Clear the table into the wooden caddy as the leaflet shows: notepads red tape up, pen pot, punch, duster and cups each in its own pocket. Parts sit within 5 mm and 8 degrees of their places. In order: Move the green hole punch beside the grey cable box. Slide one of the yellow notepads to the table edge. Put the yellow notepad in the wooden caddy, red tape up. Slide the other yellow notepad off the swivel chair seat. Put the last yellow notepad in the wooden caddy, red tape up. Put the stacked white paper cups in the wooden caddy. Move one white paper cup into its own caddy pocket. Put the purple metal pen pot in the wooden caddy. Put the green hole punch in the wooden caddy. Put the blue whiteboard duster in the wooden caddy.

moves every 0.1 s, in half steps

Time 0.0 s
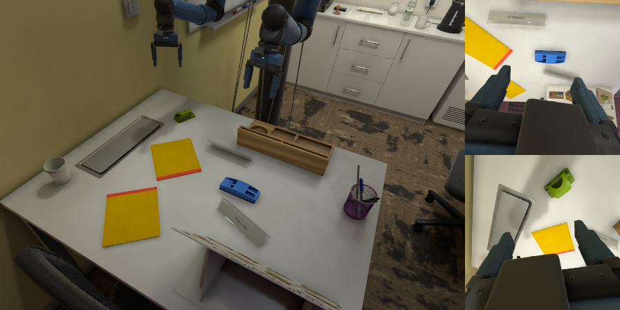C544 R434643536497599484599505513094e480607608 L525628461488597479580497440094e569601538

hold
R502502501500494500500
R502506501499486502500
R504512502498470504500
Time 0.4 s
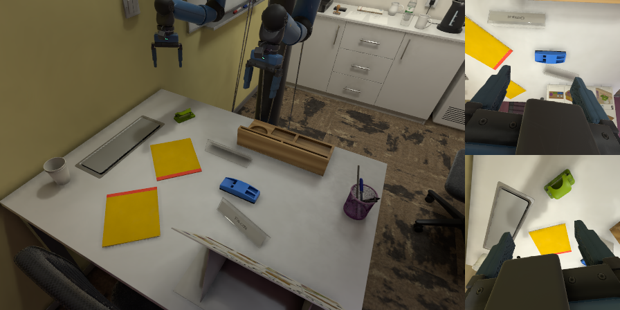C544 R434644536497599483597506522094e481607608 L525628461488597479580497440094e568601538

R506518501500450504500
R506524501499434506500
R506528501496422507500
R509532500496416509500
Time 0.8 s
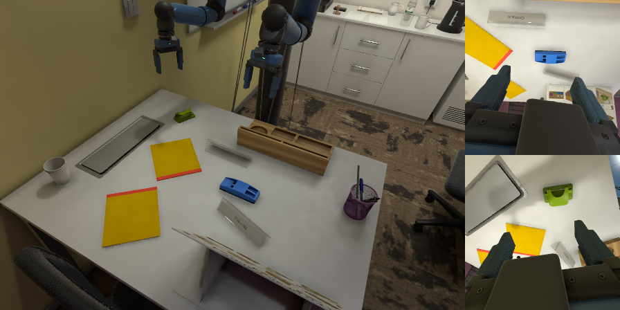C544 R435650536502598482572512568094e481607609 L525628461488597479580497440094e568601538

R509532500493416510500
R510532503493416510500
R508532502492416512500
R508532502489416513500
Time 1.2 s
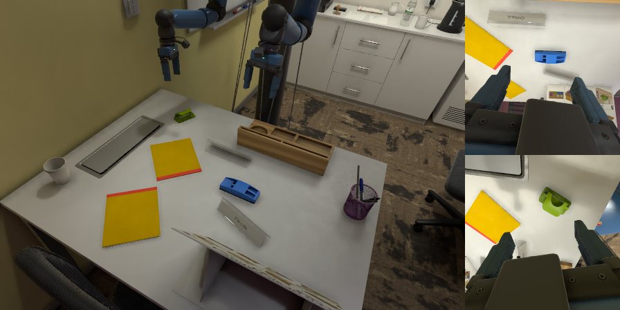C544 R437657536506597478514521597094e482608611 L525628461488597479580497440094e569601538

R508532502489416513500
R511532501489416513500
R509530500488416514500
R508530502487416513500
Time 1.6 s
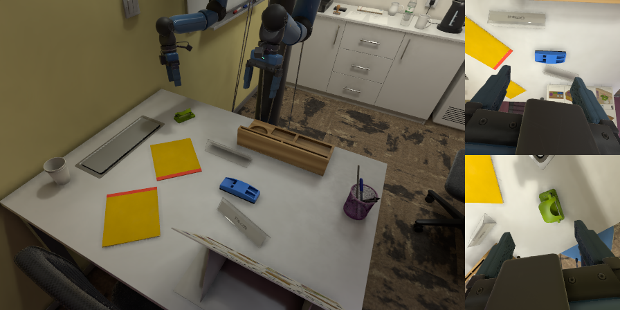C544 R439664536511596476458526587094e483608612 L525628461488597479580497440094e568601538

R508532502486416515500
R508532502485418517500
R508532502483418516500
R510530503483418516500
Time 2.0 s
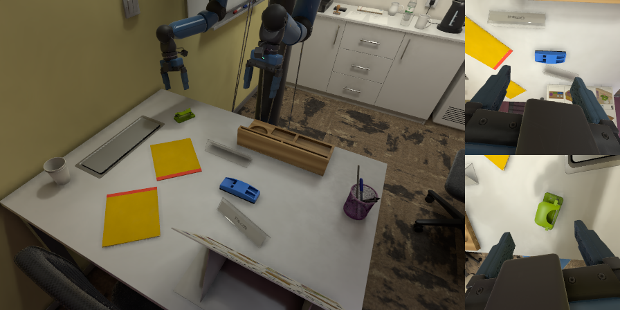C544 R441672537517595473409525533094e483608613 L525628461488597479580497440094e569601538

R509530500482418518500
R509532500480418517500
R508532502479420519500
R508528502480426517500
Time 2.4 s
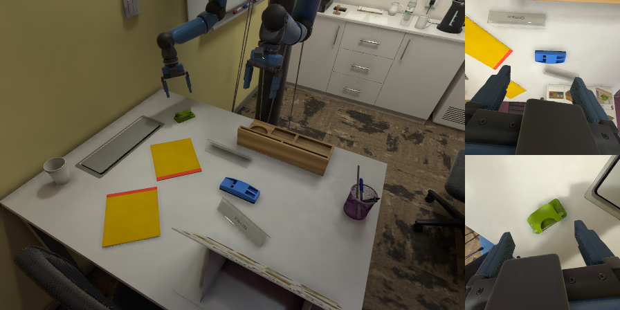C544 R443679537521593471405512470094e482608613 L525628461488597479580497440094e568601538

R508524502481434515500
R504518500485450513500
R504512502489468508500
R502506501496482504500
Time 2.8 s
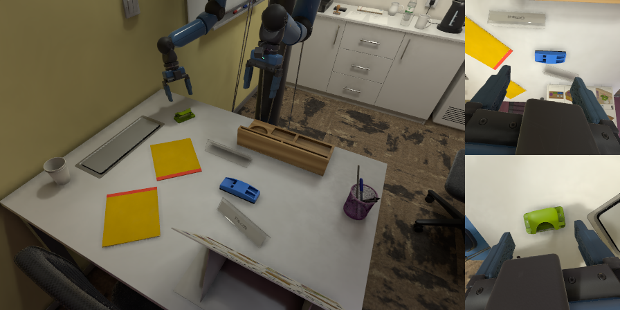C544 R444683537524592469420501441094e481608613 L525628461488597479580497440094e568601538

hold
hold
R500502500500500500496
R504518496
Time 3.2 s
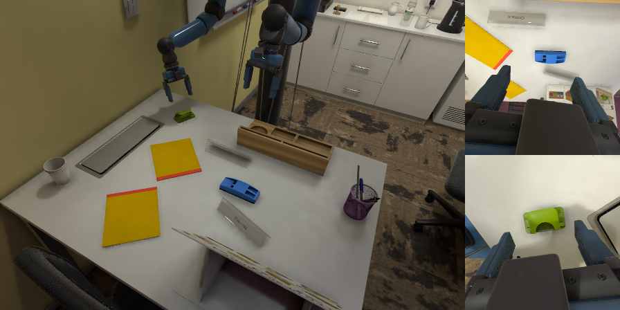C544 R444684537524592470422500438093e481608612 L525628461488597479580497440094e568601538

R508538488
R511556483
R513564482
R514556485
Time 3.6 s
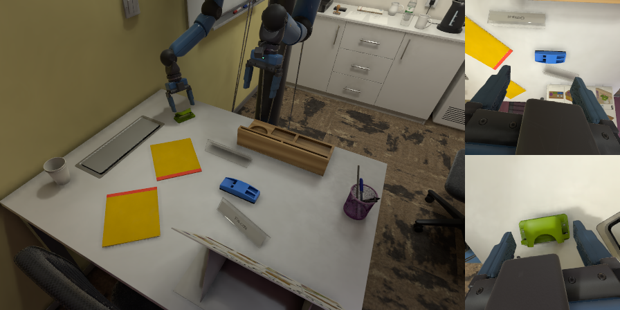C544 R447695533524592470422500438090e478606607 L525628461488597479580497440094e568601538

R510544489
R506528492
R504516496497500501500
R503508499
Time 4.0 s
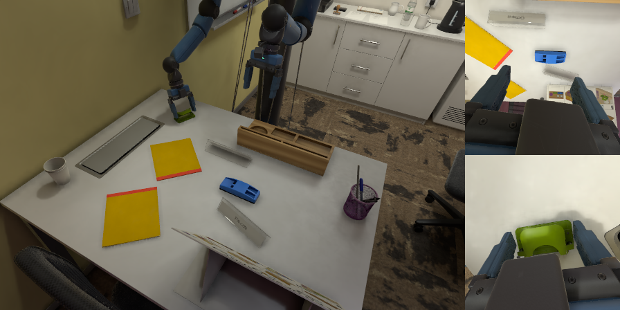C544 R448703531524592469422500438090e475604602 L525628461488597479580497440094e568601538

hold
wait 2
R500500500500500500460
R500500500500500500460
R500498500500500500460
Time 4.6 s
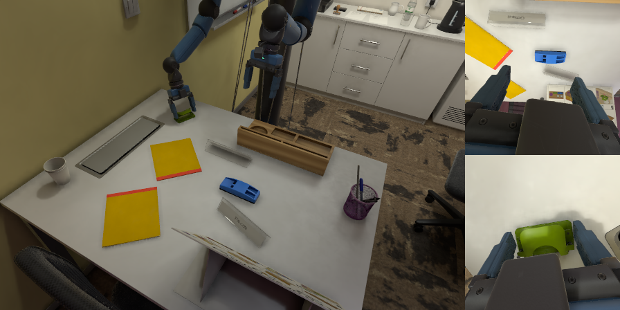C544 R448703531524592469422500438090e475604602 L525628461488597479580497440094e569601538

hold
hold
R500500500500500500460
R500500500500500500490
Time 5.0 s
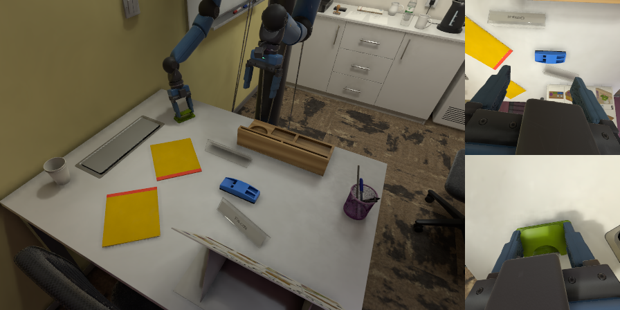C544 R448703531524592469422500438063e475604602 L525628461488597479580497440094e568601538

R500500500500500500490
R500500500500500500490
R500500500500500500490
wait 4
R500492500
R500482500
R500464500
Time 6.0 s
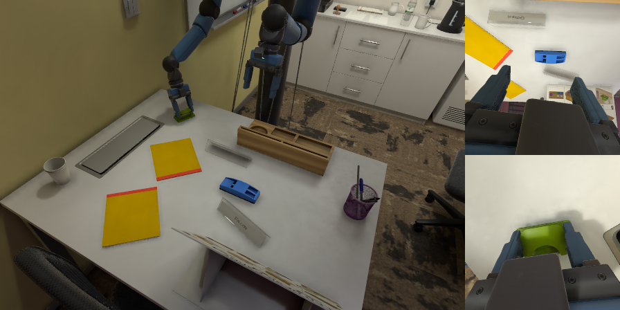C544 R448701531524592469422500438063e476605603 L525628461488597479580497440094e569601538

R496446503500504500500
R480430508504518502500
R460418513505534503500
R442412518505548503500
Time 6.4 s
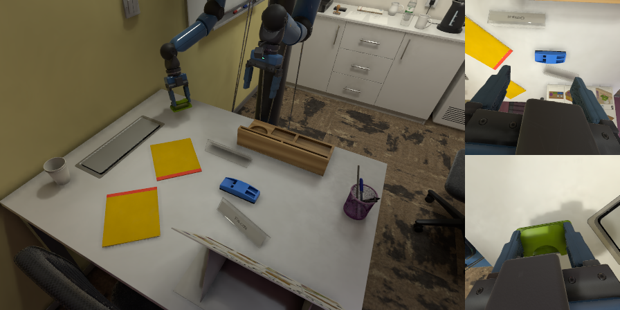C544 R444686533518593468414500450063e481608611 L525628461488597479580497440094e568601538

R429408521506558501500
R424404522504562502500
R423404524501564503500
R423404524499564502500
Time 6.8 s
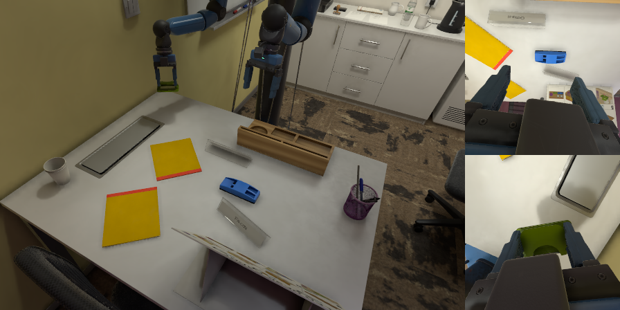C544 R430668537504594466401499487063e483609615 L525628461488597479580497440094e569601538

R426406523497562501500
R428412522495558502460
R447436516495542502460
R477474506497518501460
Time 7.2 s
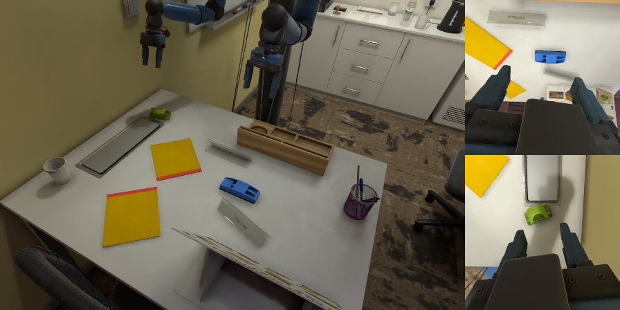C544 R414647542487593465405499532053e480608615 L525628461488597479580497440094e569601538

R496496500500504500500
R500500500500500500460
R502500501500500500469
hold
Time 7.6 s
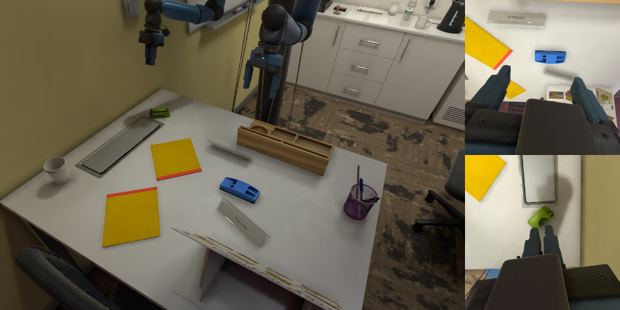C544 R412646543485593465407499536003e480608615 L525628461488597479580497440094e568601538

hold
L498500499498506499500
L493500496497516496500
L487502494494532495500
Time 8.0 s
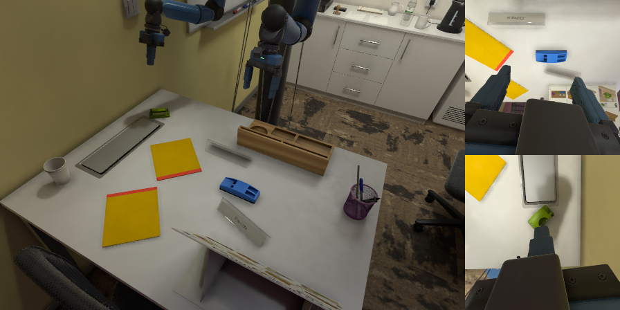C544 R413646543485593465407499536000e480608615 L524628461488597479577496436094e568601538

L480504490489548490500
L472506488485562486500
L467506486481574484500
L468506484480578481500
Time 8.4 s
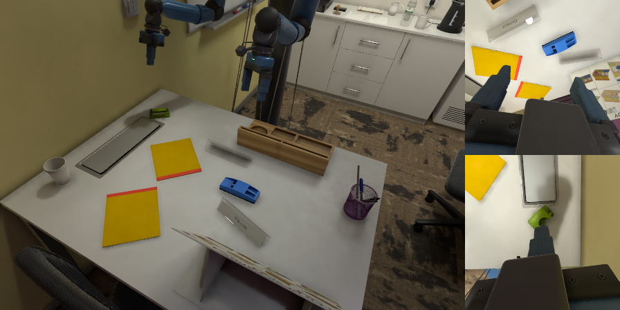C544 R413646543485593465407499536000e480608615 L519630458486596474539481410094e566600537

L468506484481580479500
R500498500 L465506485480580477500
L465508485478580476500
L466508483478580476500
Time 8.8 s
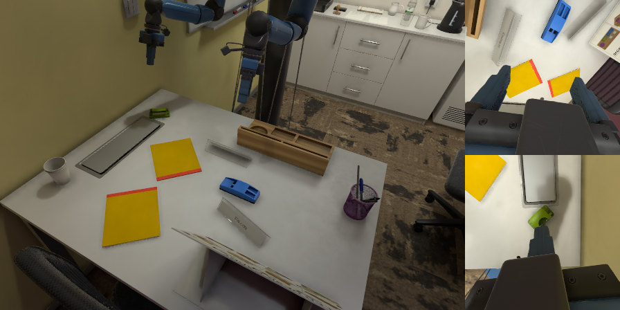C544 R413646543485593465407499536000e480608615 L512631455485594469483467407094e563599536

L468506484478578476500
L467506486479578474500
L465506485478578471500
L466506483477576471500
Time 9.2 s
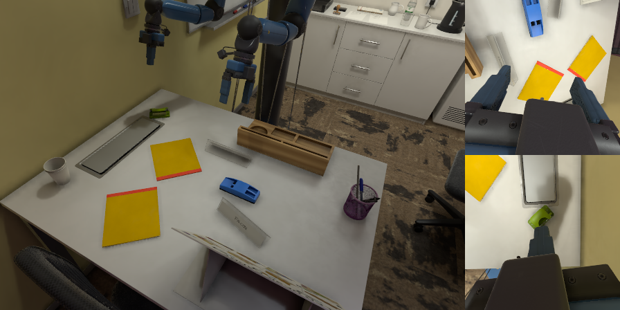C544 R413646543485593465407499536000e480608615 L503633451483591463422464448094e560597535

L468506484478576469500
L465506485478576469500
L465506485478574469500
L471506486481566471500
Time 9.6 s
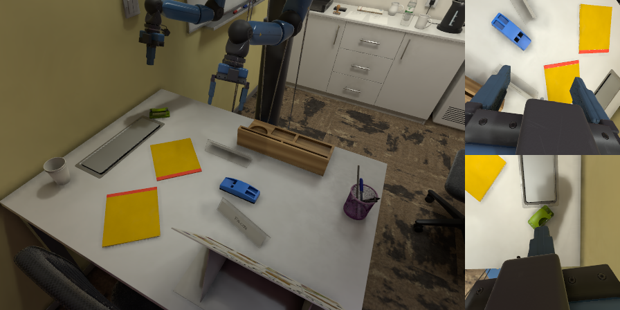C544 R413646543485593465407499536000e480608615 L495635447482589458402483506094e556595533

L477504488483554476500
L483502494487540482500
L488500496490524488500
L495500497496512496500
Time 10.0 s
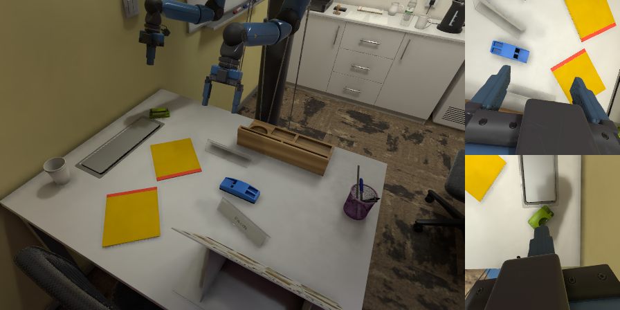C544 R413646543485593465407499536000e480608615 L491636445481587454408499538094e554594533

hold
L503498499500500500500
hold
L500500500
